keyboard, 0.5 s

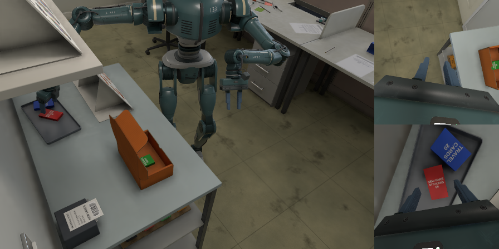R -617 909 1027, -27 96 7, 25 0 97, 81. L 250 749 897, 9 85 -52, -98 -1 -18, 35. Base. Camera 983, 5 70 72, 100 -7 0

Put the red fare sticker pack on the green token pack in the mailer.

R> f12
